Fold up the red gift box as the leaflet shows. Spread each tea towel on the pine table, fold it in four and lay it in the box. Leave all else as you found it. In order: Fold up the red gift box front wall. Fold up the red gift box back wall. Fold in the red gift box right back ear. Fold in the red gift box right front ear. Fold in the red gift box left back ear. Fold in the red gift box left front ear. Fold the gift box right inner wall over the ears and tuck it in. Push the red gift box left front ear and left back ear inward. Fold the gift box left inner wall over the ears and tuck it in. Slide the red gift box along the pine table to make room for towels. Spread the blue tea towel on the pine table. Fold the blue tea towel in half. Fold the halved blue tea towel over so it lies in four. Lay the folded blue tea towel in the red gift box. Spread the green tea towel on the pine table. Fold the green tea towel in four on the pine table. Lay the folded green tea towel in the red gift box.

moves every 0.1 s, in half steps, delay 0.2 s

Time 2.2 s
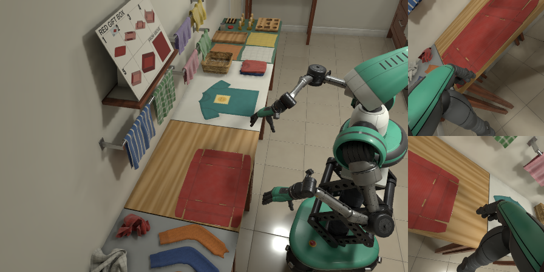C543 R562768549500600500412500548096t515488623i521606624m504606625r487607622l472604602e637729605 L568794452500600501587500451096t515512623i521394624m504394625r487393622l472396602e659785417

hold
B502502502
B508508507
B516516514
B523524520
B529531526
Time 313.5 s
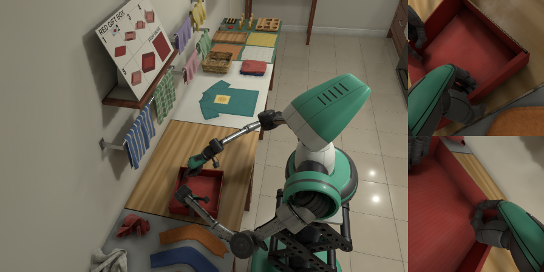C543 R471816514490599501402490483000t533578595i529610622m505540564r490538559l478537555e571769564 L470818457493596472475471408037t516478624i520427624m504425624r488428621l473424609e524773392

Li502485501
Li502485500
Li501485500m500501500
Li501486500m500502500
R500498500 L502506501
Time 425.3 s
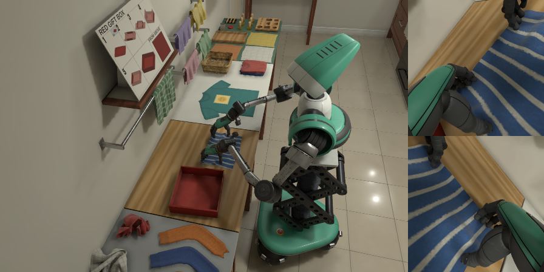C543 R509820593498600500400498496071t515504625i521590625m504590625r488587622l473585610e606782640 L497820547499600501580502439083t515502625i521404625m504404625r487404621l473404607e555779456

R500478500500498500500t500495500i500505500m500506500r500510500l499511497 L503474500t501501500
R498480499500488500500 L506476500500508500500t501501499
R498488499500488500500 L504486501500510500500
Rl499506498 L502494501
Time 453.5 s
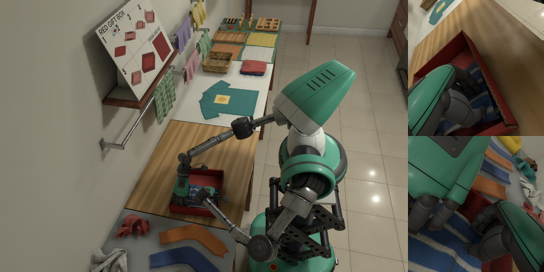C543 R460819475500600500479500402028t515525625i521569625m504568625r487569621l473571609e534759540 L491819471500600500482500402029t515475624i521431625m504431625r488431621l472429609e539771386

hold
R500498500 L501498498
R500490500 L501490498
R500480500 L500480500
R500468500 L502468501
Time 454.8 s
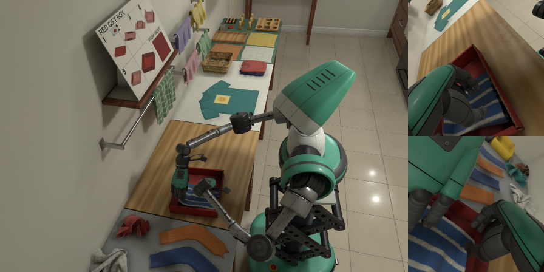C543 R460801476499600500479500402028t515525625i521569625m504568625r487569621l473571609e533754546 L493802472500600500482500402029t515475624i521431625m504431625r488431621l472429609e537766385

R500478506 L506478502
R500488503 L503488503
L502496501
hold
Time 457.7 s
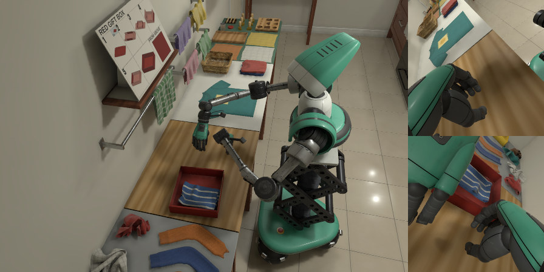C543 R485796548500600500471500404028t515525625i521569625m504568625r487569621l473571609e563752610 L518796540500600500473500404029t515475624i521431625m504431625r488431621l472429609e551765448

R501496511494504498500t500496500i500504500m500504500r500504500l500504500 L497494497504496495500t500505500i500495500m500495500r500495500l500495500
R504492527487510497500t500494500i500506500m500506500r500506500l500506500 L494488498509490492500t500506500i500494500m500494500r500494500l500494500
R508490541481516497500i500505500 L493484496514484486500
R508488546477520496500 L490482494517480483500
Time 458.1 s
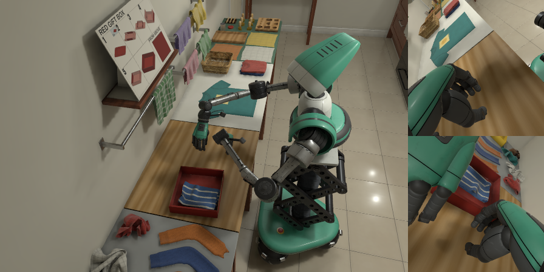C543 R485796550501600496467496406035t515522625i521572626m504571625r487572621l473574609e564753613 L518795539503600503476504403036t515479624i521428625m504428625r488427621l472425609e552765447

R506488552473522495500 L485478493521478481500
R506486555471522494500 L482478493522476480500
R506486555471524494500 L481478492522476480500
R506486555471524494500 L480480493522476480500
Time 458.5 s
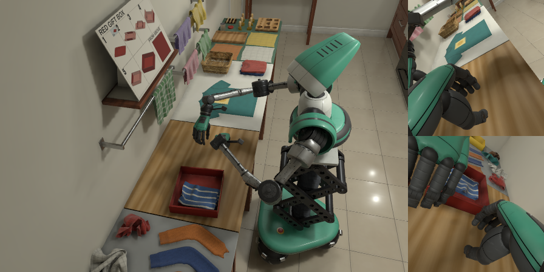C543 R486793560502597477453481414040t515519625i521574626m504574625r487575621l473577609e571759625 L515791539515597519493520402040t515481624i521425625m504425625r488425621l472423609e556765443

R505486554470524495500 L480480493521476478500
R503486552470524495500 L480482493521476478500
R503488549471524494500e538520532 L478482492522476480500
R503488547471522494500e538518529 L476482491522476480500
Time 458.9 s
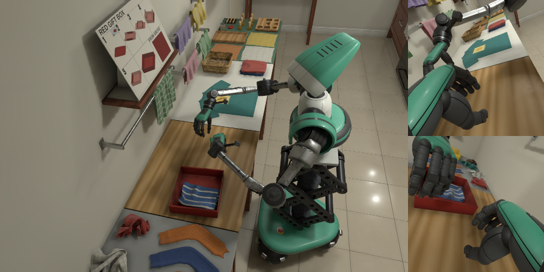C543 R487789570500590456438466430040t515519625i521574626m504574625r487575621l473577609e579765634 L511786538524590537514535407040t515481624i521425625m504425625r488425621l472423609e559766440

R501486545470522495500 L476484491522476480500
R501486545468524494500 L475486492521476478500
R501486543470524493500 L474486491521476478500
R499488541471524494500 L471486491522476480500
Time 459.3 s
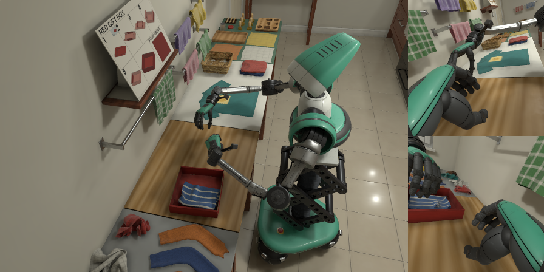C543 R486786580494578438426455450040t515519625i521574626m504574625r487575621l473577609e587769639 L506782537528578556536545418040t515481624i521425625m504425625r488425621l472423609e564768438

R496486541470524495500 L468486489522476480500
R496486541470524495500 L465488489522474480500
R496486539471524494500 L464488490522474480500e511508499
R496488539471524494500 L462488492522476480500
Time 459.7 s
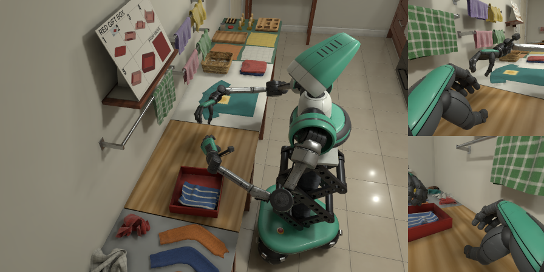C543 R485783588485564424417451474040t515519625i521574626m504574625r487575621l473577609e594774641 L499779535528563572556550435040t515481624i521425625m504425625r488425621l472423609e567771438

R495486537470524495500 L459488489522476480500
R493488536470524495500 L459490489521476478500
R493486533470524495500 L460490492521476478500
R493486533471524494500 L458488494522476480500
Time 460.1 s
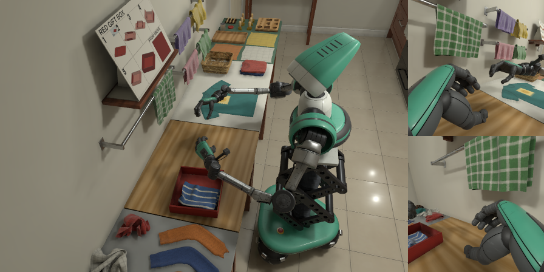C543 R484779596474547416413452500040t515519625i521574626m504574625r487575621l473577609e600778642 L491776534522547586574549454040t515481624i521425625m504425625r488425621l472423609e569774439

R493486533471524494500 L459490496522476480500
R493486533470522495500e520510501 L460490498522474480500
R491486532470524495500 L459490499522474480500
R491488529470524495500 L462490502522476480500
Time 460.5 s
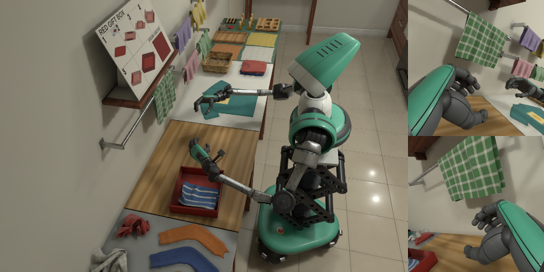C543 R481776603461530413413458525040t515519625i521574626m504574625r487575621l473577609e605780642 L481773533512529595587543476040t515481624i521425625m504425625r488425621l472423609e570778442

R492486528470524495500 L462490505522476480500
R491488526471524494500 L462490507522474480500
R490484528471524494500 L462488507521474478500
R491486526470524495500 L463490510521476478500
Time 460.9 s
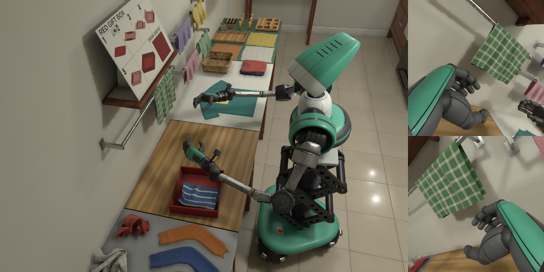C543 R479772610446513417418470548040t515519625i521574626m504574625r487575621l473577609e608782642 L472770534497512599595531499040t515481624i521425625m504425625r488425621l472423609e570781445

R489486525470524495500 L461490509521476481500
R488488524471524494500 L460490511521474481500
R487484525471524494500 L461490512522474480500
R488486524471524494500 L460490513522476480500
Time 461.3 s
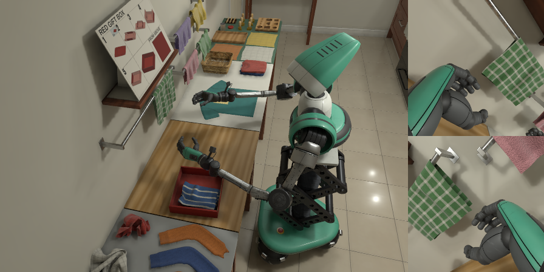C543 R476769616433499426427486566040t515519625i521574626m504574625r487575621l473577609e610780645 L463768536481498598597515520040t515481624i521425625m504425625r488425621l472423609e566780448

R486486522470524495500e490482512 L458490512521476478500e467486517
R485486521473524495500e487490502 L458490512521476478500e466488521
R486488517475522495500e484492500 L463492513520478480500
R489488517477520496500 L466492513517480483500
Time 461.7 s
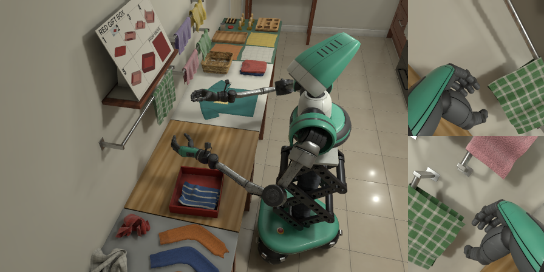C543 R473766621421487440439504579040t515519625i521574626m504574625r487575621l473577609e607775648 L454765538463487592593496537040t515481624i521425625m504425625r488425621l472423609e560778451

R491490511481516497500 L474492509513484488500
R494492508487510497500 L481494507508488491500
R496494505 L490496505504494495500
R499498502497502500500
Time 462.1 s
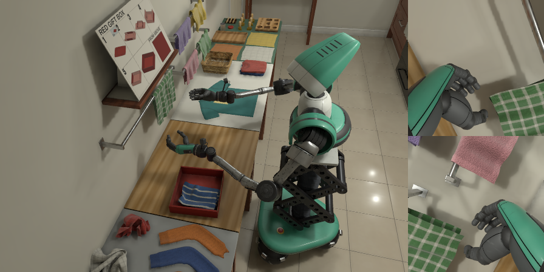C543 R470764624414482452449517584040t515519625i521574626m504574625r487575621l473577609e605774647 L447764540451482585587483547040t515481624i521425625m504425625r488425621l472423609e556778456

hold
L501500498
hold
R500496500
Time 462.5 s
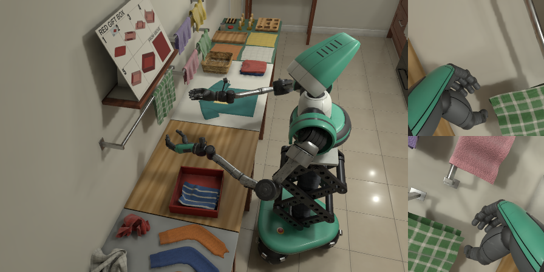C543 R470764624414481453450518584040t515519625i521574626m504574625r487575621l473577609e605775647 L447764540450482585586482547040t515481624i521425625m504425625r488425621l472423609e555778457

R498490499500500503500
R497480495501498508500
R496474492501496511500e494506492
R495466488501496514500e491504489
R494458485500494518500e488508487
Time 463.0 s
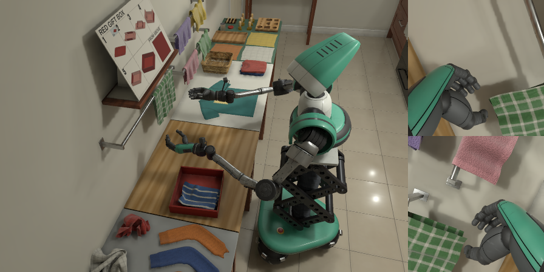C543 R470761624415478452448516584040t515519625i521574626m504574625r487575621l473577609e604775646 L447764540450482585586482547040t515481624i521425625m504425625r488425621l472423609e555778457

R494452482502494520500e486512480
R495452481502492520500e484514479
R494450479503492521500e482514475
R494456476503492521500e480516470
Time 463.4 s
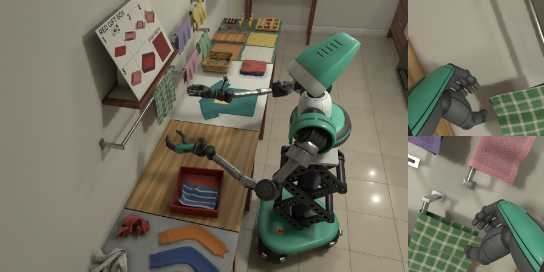C543 R468751620421468448443508582040t515519625i521574626m504574625r487575621l473577609e601777642 L447764540450482585586482547040t515481624i521425625m504425625r488425621l472423609e555777457

R494458476503490518500
R494464476504490514500
R492472478507492511500e480518465
R488480480506494508500e479518459
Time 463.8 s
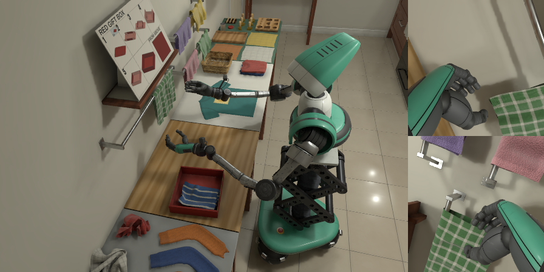C543 R468742615429459442437498578040t515519625i521574626m504574625r487575621l473577609e597780636 L447764540450482585586482547040t515481624i521425625m504425625r488425621l472423609e555778457

R484490481505494504500e479516459
R482498487504496498500e481512460
R478510492504500493500e482512459
R477518496503502490500
